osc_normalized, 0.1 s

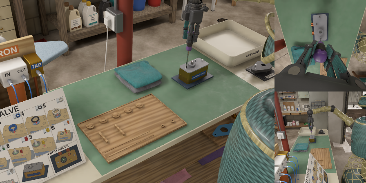R 729 -325 260, 1 2 -100, -93 36 0, 31. Base. Camera -243 816 1043, 61 -52 -60, -63 -77 3

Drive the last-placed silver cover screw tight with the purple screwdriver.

[0.000, -0.003, 0.002, -0.001, -0.007, 0.304, 0.61, 0.000, 0.000, 0.000]
